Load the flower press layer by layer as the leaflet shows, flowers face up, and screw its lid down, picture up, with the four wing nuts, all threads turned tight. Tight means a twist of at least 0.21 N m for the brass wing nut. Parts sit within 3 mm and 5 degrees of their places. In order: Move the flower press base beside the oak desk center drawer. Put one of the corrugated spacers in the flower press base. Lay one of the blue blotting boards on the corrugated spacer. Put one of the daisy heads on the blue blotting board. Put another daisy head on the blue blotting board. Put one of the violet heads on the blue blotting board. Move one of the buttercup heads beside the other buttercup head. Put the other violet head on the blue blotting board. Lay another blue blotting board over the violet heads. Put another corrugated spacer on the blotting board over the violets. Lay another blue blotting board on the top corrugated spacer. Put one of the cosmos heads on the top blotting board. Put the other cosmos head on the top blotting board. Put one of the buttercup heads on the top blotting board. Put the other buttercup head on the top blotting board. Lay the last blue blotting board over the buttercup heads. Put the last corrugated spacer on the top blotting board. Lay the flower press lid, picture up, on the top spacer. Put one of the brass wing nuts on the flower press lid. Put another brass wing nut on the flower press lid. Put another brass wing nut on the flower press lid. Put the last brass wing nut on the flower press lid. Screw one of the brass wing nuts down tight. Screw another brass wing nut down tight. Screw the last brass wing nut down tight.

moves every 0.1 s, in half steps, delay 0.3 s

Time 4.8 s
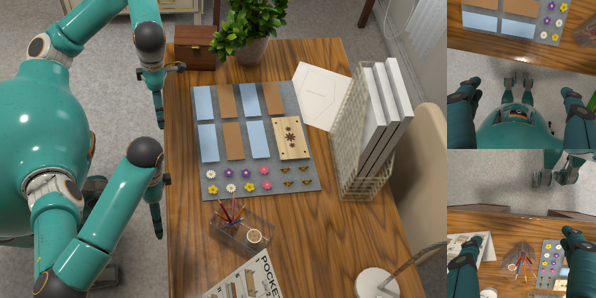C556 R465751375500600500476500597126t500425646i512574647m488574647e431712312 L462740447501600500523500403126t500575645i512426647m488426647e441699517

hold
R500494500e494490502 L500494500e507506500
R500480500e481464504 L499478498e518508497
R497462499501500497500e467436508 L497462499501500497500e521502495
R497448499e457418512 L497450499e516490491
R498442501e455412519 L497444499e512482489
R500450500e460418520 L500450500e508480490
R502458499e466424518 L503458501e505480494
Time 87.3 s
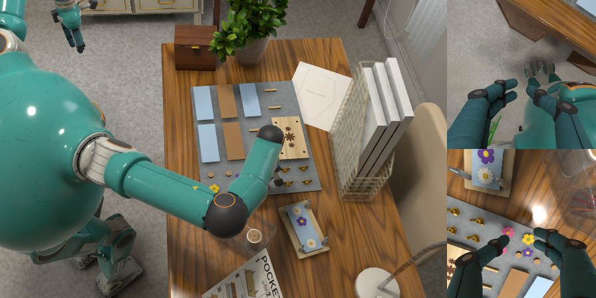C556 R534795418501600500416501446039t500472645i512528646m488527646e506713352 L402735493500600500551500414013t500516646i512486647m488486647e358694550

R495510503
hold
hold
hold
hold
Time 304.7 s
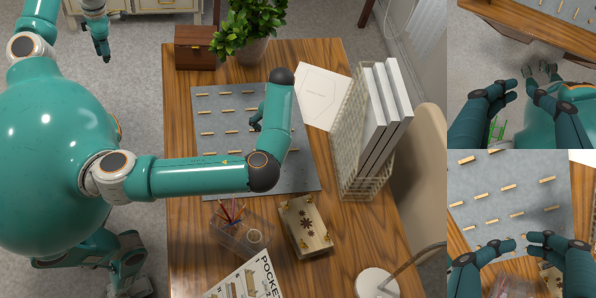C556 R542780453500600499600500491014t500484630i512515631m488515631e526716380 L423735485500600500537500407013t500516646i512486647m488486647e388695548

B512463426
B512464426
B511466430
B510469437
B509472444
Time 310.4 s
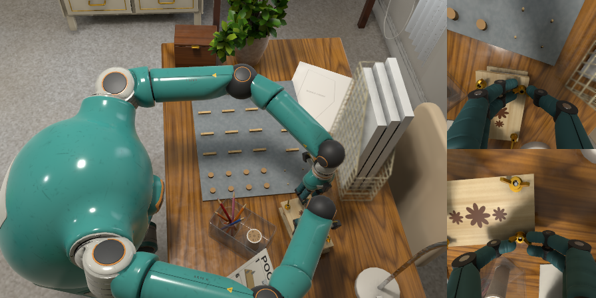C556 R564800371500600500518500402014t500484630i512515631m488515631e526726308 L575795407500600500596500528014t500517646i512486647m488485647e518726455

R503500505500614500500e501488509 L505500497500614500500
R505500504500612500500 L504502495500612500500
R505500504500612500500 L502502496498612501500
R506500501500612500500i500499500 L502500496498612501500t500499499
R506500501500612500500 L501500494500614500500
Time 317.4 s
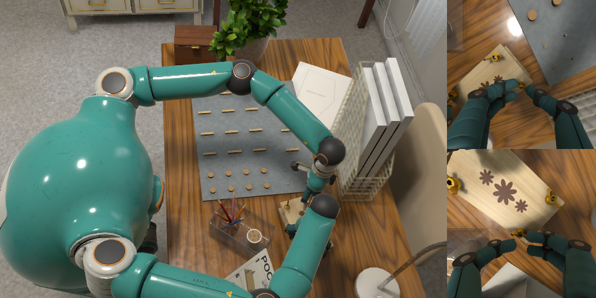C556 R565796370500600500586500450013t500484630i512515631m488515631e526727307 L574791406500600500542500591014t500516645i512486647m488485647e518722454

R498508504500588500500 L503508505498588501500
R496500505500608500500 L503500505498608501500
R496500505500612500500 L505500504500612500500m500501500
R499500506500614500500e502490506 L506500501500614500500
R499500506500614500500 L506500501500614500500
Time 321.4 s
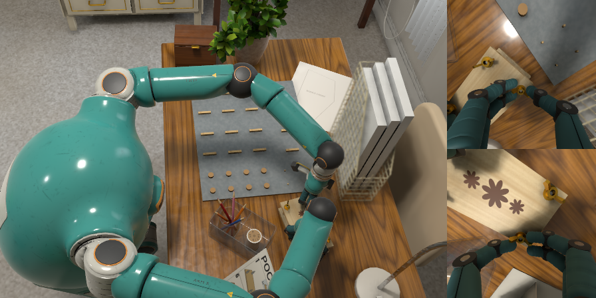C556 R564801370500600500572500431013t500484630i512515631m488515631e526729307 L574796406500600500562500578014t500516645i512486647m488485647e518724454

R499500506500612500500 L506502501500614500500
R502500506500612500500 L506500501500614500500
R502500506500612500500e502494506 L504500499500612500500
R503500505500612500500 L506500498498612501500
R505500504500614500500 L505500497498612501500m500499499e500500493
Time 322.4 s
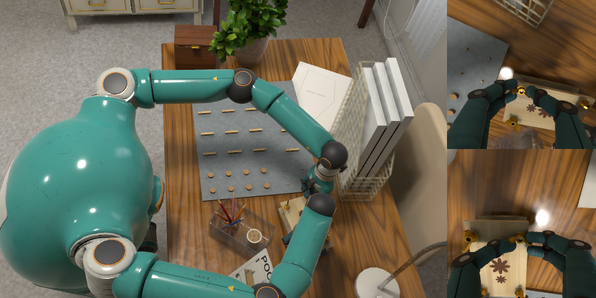C556 R565801373500600500404500472014t500484629i512515631m488515631e527728310 L577796406500600500538500407014t500516645i512486647m488485646e519728452

R505496497500604500500 L499498496498604501500
R502484499500560500500i500499500 L499484498500560500500t500499500
R500472500500506500500 L500468500500506500500
R497476502502450499500 L501474502500450500500
R494490502500410500500 L501492504502410499500m500501500
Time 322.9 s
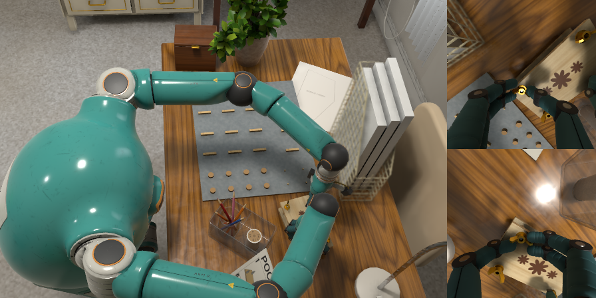C556 R566801372500600500423500564014t500484629i512516631m488515631e527727311 L577795404500600500444500417014t500517645i512486647m488484647e519730451

R494500499500392500500 L502500506502392499500
R496502501500390500500e499500498 L501500504500390500500t500501500
R494500499500390500500 L498500504500390500500
R494500499500390500500 L496500505500390500500
R495502496500388500500 L496502505500388500500
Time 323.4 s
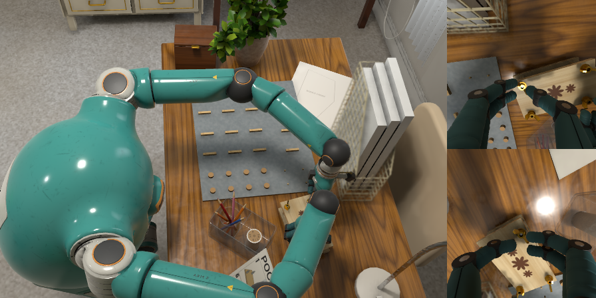C556 R565797373500600500400500505014t500484629i512515631m488515631e527726309 L577791406500600500505500400013t500516645i512486647m488485647e519727452

R495500496500388500500 L496500505502388499500
R497500495500388500500 L495498503502388499500
R499500496500390500500 L494500502500390500500
R499500496500390500500e499498496 L493500500500388500500e499488503
R500500493500388500500 L494500499500388500500
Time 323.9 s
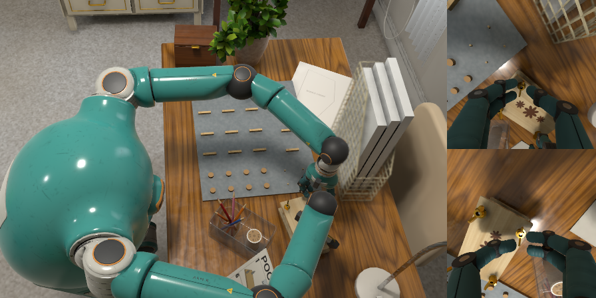C556 R564797372500600500444500417014t500484629i512515631m488515631e526727308 L576791407501600500588500452014t500517645i512486647m488485647e518725454

R501500494500388500500 L496498498500390500500
R502500496500390500500 L496500498500390500500
R504500495500390500500 L495500496500390500500
R504500495500396500500 L497500495501396502500
R503500498500436500500 L498500497501434502500
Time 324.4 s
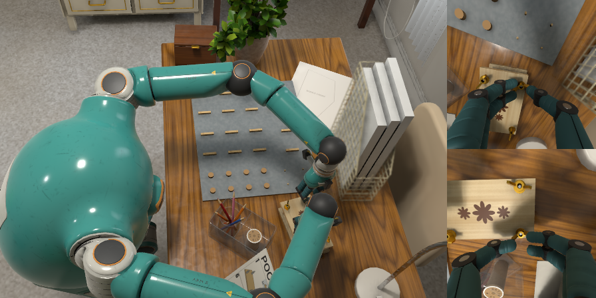C556 R564797371500600500542500409014t500484629i512515631m488515631e526727307 L575791406500600500586500550014t500517645i512486647m488485647e518723455

R502500499500476500500 L499500498500476500500
hold
L501500502500500500500
hold
R500502500 L500504500
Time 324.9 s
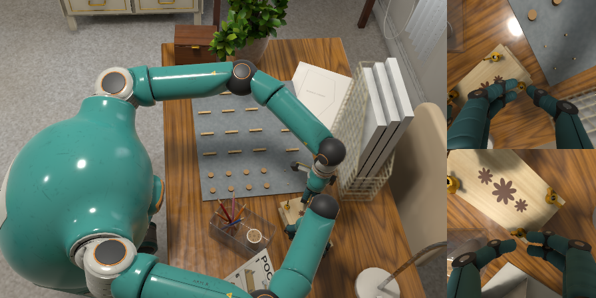C556 R565797370500600500586500449014t500484629i512515631m488515631e526728306 L574791406500600500542500591014t500517645i512486647m488485647e518722454

R500516500 L500518500
R500530500500508500500 L500530500500508500500
R498524501500546500500e500506500 L501524502500546500500
R496508505500588500500e501494504 L502510503500588500500
R496498505499608498500 L503500505500608500500
R497500507500612500500 L504500502498612501500
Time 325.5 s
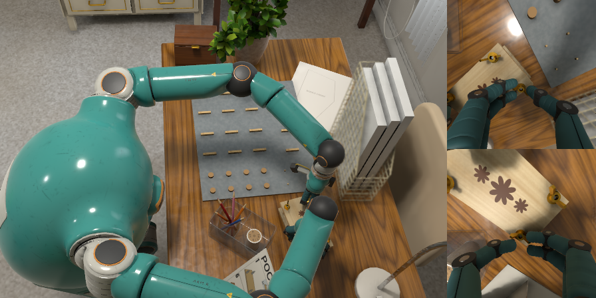C556 R565799370500600500586500449014t500484629i512515631m488515631e526730307 L574794406500600500543500590014t500517645i512486647m488485647e518724454

R499500506502612499500 L504502502498612501500t500499500
R500500507500612500500 L506500501498612501500
R502500506500612500500t500500501 L506500501500612500500
R502500506500614500500 L504500499499614498500
R503500505500614500500e502492506 L505500497498614501500
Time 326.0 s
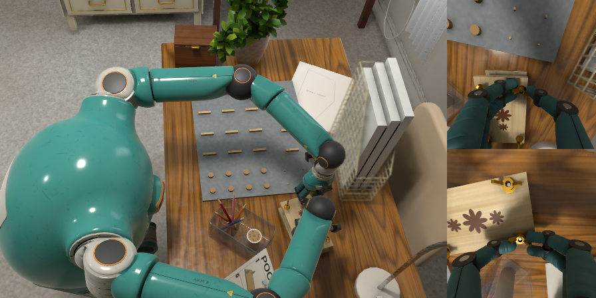C556 R564801371500600500518500402014t500484629i512515631m488515631e526729307 L575796407500600500596500527014t500517645i512486647m488485647e518726454

R505500504500612500500 L505500497498612501500
R506500501500612500500 L504500495500612500500
R506500501500614500500t500499500 L502500496499614498500m500499500
R506500501500614500500 L501502494500614500500
R506500498500612500500 L501500494500612500500t500498500
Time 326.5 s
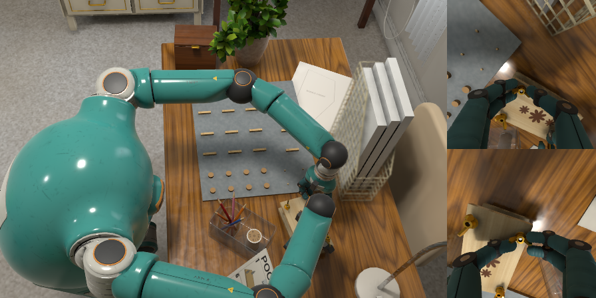C556 R564801373500600500418500443013t500484630i512515631m488515631e527729309 L576796406499600500565500424014t500517646i512486647m488485647e519729453

R505500497500612500500e501492504 L499500496498612501500t500498499e501496494
R505498497500604500500 L499498496498604501500
R503484498500560500500 L499482498500560500500
R500472500501506502500 L500470500500508500500
R497476502501450502500 L502472503500450500500
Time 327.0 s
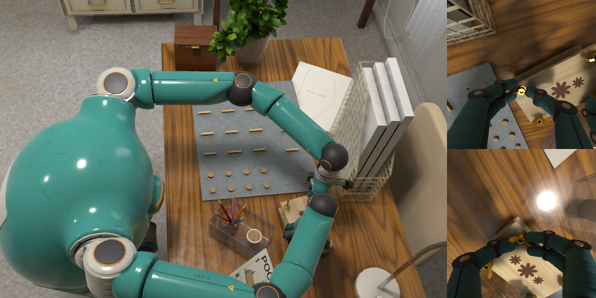C556 R566801373500600500410500544014t500484630i512515631m488515631e527728310 L577796405500600500466500406014t500516646i512486647m488485647e519729451

R494492502500410500500 L501490504500410500500t500500501
R494500502500392500500 L502500506502392499500t500501501m500501500
R496500501500390500500 L501500504502390499500
R494500499500388500500 L498500504500388500500
R493500497500390500500e499498496 L496500505500390500500
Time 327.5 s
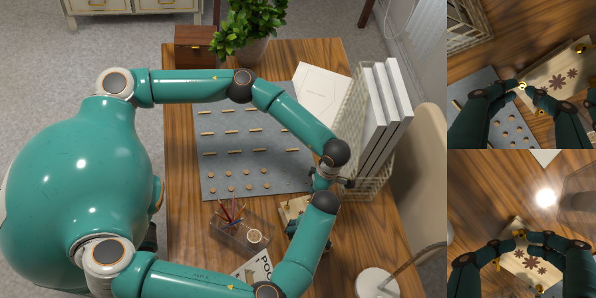C556 R566797373500600500407500536014t500483630i512515631m488515631e527726310 L577791405500600500474500404013t500515645i512486647m488484647e519727452

R495500496500390500500 L496500505502390499500
R496500498500390500500 L495500503502390499500
R498500497500388500500 L495500503500388500500
R498500494500388500500 L494500502500388500500
R498500494500390500500 L496500501500390500500
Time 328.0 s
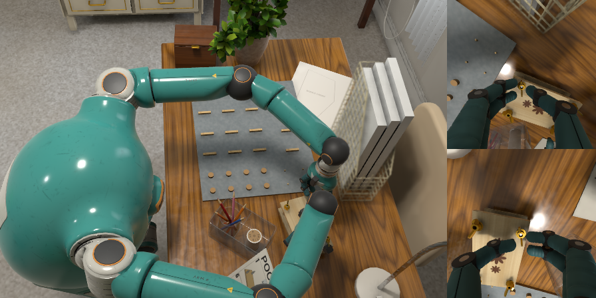C556 R564797372500600500415500447014t500483630i512515631m488515631e526727308 L576791406500600500561500421013t500516646i512486647m488485647e518725453

R501500494500390500500 L494500499500390500500
R501500494500390500500e498498497 L494500499501390502500e499488498
R501500494500390500500 L496500498503390501500
R504500495500390500500 L497500495502390499500
R505504497500396500500 L497504495500396500500
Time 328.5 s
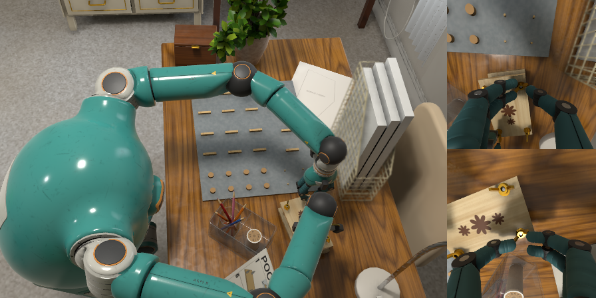C556 R564797371500600500513500401014t500483630i512515631m488515631e526728307 L575792407500600500597500523013t500516646i512486647m488485647e518724455

R503516498500434500500 L498516497500434500500
R500528500500484500500 L499530498500482500500
R498524501500544500500 L501526502500542500500
R497508502500588500500 L503510505498590501500
R496500505500608500500e501492504 L503500505498610501500
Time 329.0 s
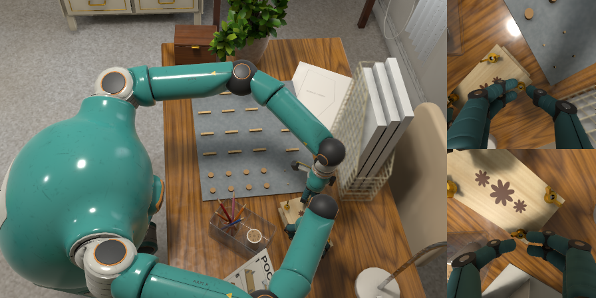C556 R565798370500600500585500448014t500483630i512515631m488515631e526729306 L574793406500600500544500590013t500516646i512486647m488485647e518722454

R497500507500612500500t500501500 L505500504500612500500
R499500506500614500500 L504500502500614500500
R499502506500614500500 L504502502500614500500t500500499
R501500504500612500500 L504502499498612501500
R503500505500612500500t500501499 L506500498498612501500m500499500
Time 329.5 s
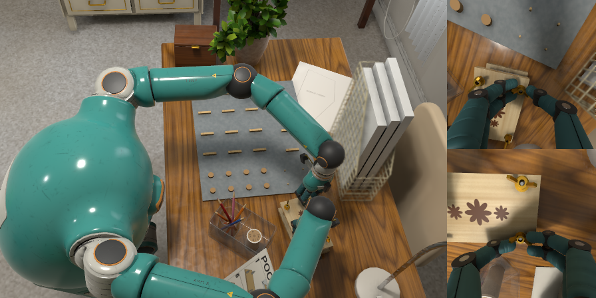C556 R564801370500600500538500408014t500483630i512515631m488515631e526730307 L575796407500600500588500547013t500516646i512486647m488485647e518725454

R503500505500612500500e502494506 L506500498500612500500
R505500504500612500500 L505500497499612498500
R504500502500612500500 L505500497498612501500m500498500
R506500501500612500500 L502500496500612500500
R506500501500614500500 L501500494499614498500
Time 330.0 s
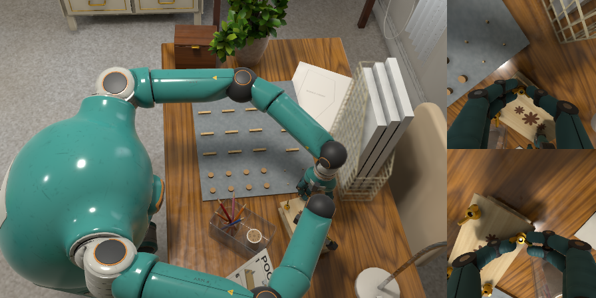C556 R564801372500600500431500428014t500484629i512515631m488515631e526730309 L576796406500600500578501438014t500516645i512486647m488486646e519728453

R504500499500614500500 L501500494498612501500
R506500498500614500500e500494500 L501500494498614501500t500499500
R505498497500604500500 L499496496500606500500e501496497
R502484499500560500500 L499482498500560500500
R500470500500506500500t500499500 L500468500500506500500t500499500m500500501
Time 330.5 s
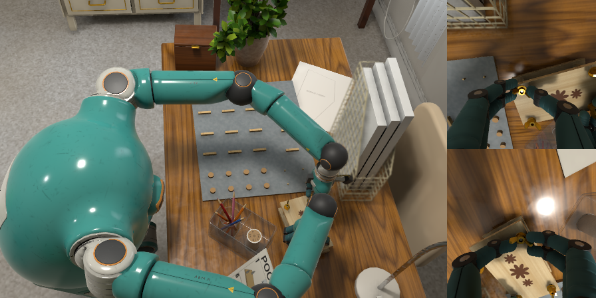C556 R565801373500600500403500524013t500484629i512515631m488515631e527730310 L577796405500600500486500401014t500517645i512486647m488485646e519730452

R497476502500450500500 L499476503500450500500
R495490503500410500500 L501490504500410500500m500501500
R496502501500392500500 L502500506500392500500
R494502499500390500500 L501502504502390499500
R494500499500390500500 L498500504502390499500
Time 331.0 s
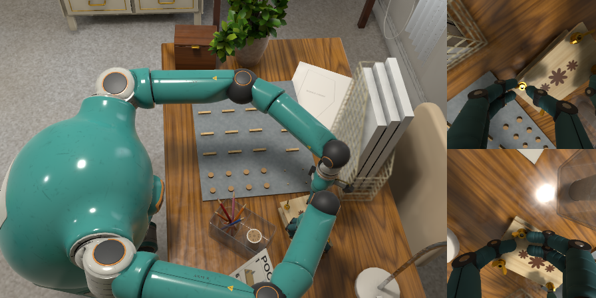C556 R566797373500600500415500553014t500484629i512515631m488515631e527727310 L577792405500600500456500410014t500516645i512486647m488484647e519727452

R494500499500390500500 L498500504500390500500
R495500496500388500500e498498494 L496500505500388500500
R497500495500388500500 L496500505500388500500
R497500495500390500500 L495500503502390499500
R497502495500390500500 L494500502503390501500e497488502
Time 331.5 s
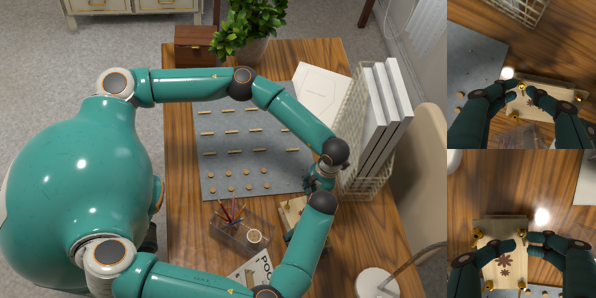C556 R564797373500600500410500456014t500484629i512515631m488515631e526728309 L576792406500600500552500415013t500516645i512486647m488485647e519726453

R499500496500390500500 L494500499500388500500
R501498494500388500500 L494500499500388500500
R501500494500388500500 L494502499500390500500
R501500494500390500500 L496500498500390500500
R504500495500390500500e499496498 L495500496500388500500
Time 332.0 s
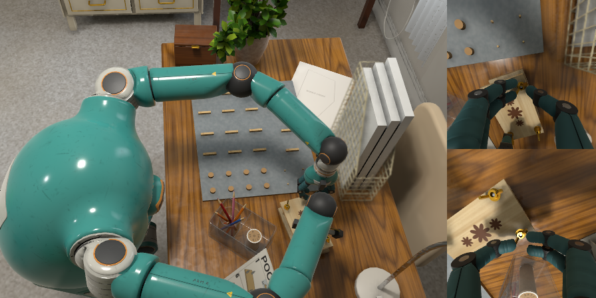C556 R564797371500600500481500402014t500484629i512515631m488515631e526729307 L575792407500600500600500491013t500516645i512486647m488485647e518723454

R505500497500398500500 L497498495501398502500
R503500498500434500500 L499498498501436502500
L499502498500476500500
L500500500
hold
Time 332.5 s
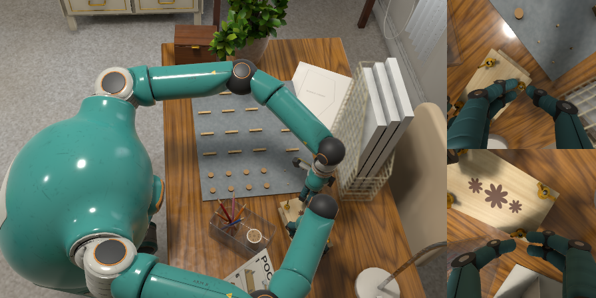C556 R564797370500600500580500440014t500484629i512515631m488515631e526729306 L574792406500600500552500586013t500516645i512486647m488485647e518722454

hold
hold
R500516500 L500518500
R500530500500508500500 L500532500500508500500
R498526501500546500500 L501528502500546500500
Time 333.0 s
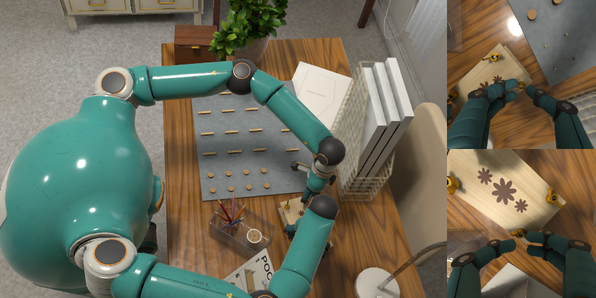C556 R564797370500600500586500449014t500484629i512515631m488515631e526729306 L574792406500600500542500591013t500516645i512486647m488485647e518721454

R498508504500588500500 L502508503500588500500
R496500505500608500500 L502500503500608500500
R497500507500612500500 L504500502500612500500
R497500507500612500500 L506500501500614500500
R499500506500614500500t500501501e502492506 L506502501498614501500e501502494
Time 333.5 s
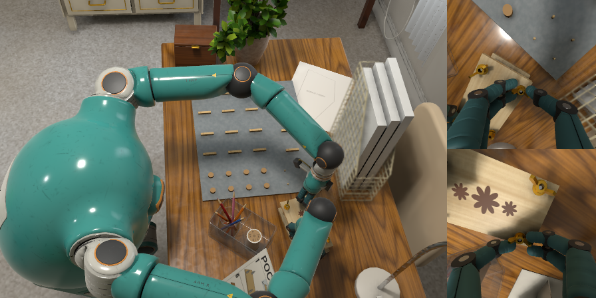C556 R564802370500600500556500417014t500483629i512515631m488515631e526731307 L574796406500600500577500564014t500516645i512486647m488485647e518725454

R502500506500614500500 L504502499498614501500
R503500505500614500500 L506500498500614500500
R505500504500612500500 L506500498500612500500
R505500504500612500500 L505500497498612501500
R505500504500612500500 L505500497500612500500
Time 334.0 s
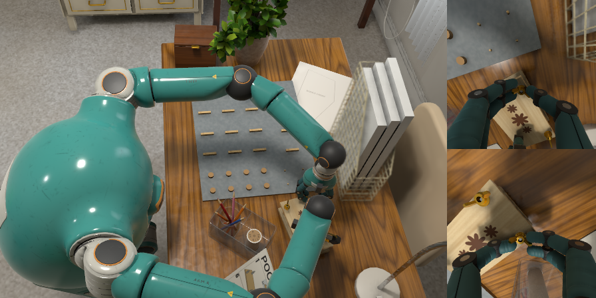C556 R564802372500600500456500410013t500484630i512515631m488515631e526731308 L576796407500600500594500465014t500516645i512486647m488485647e518726454

R506500501500614500500t500499500 L502500496500614500500
R507500500500614500500e502494506 L501500494498614501500
R506502498500612500500 L501502494498612501500
R506502498500612500500 L501502494499612498500
R505498497501604502500 L499498496499604498500
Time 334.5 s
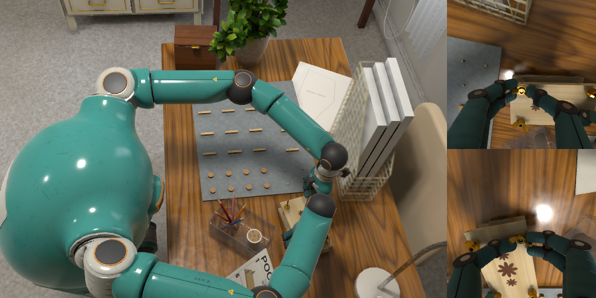C556 R565801373500600500402500482013t500485630i512515631m488515631e526731309 L577796406500600501527501404014t500516645i512486647m488485647e519728452

R502484499501560502500t500499500 L499482498500560500500
R500472500500508500500 L501468502500508500500
R497476502500450500500 L501472502500452500500
R494490502500410500500 L501492504500410500500
R494500502500392500500 L501502504500392500500
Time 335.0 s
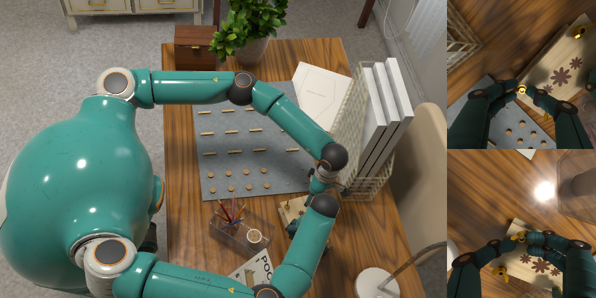C556 R566800372500600500424500565014t500483630i512515631m488515631e527730310 L577794405500600500443500418014t500516646i512486647m488485647e519729451

R496500501500390500500t500501500e500494500 L501500504500388500500
R494500499500390500500 L498498504500390500500
R494500499500388500500 L497500507502390499500
R495502496500388500500 L496502505502388499500e501490504
R497500495500388500500 L495500503500388500500
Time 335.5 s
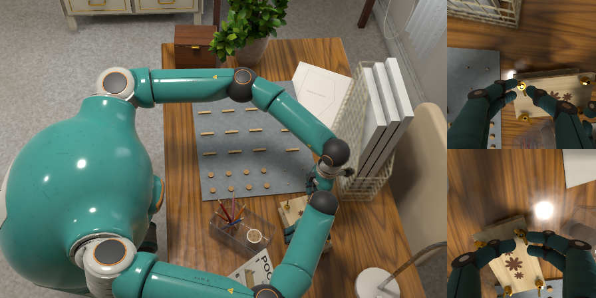C556 R565797373500600500401500486014t500484630i512515631m488515631e526728309 L577792406500600500524500403014t500516645i512486647m488485647e519727452

R497500495500390500500 L495500503500388500500
R498500497500390500500 L496500501500390500500
R499500496500390500500 L494500499500390500500
R500500493500390500500 L494500499501390502500
R502500492500388500500 L494500499501388502500
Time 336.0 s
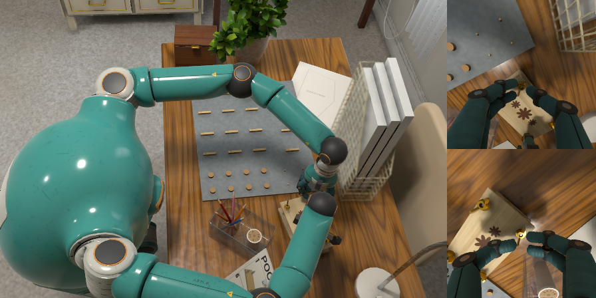C556 R564797372500600500453500412014t500484630i512515631m488515631e526729308 L576792407500600500592500462014t500516645i512486647m488485647e518724454

R503500493500388500500e499496496 L494500499502388499500e499484498
R504500495500390500500 L496500498502388499500
R503502498500398500500 L498502497500398500500
R503516498500434500500 L498518497500436500500
R502530499500482500500 L499530498500484500500
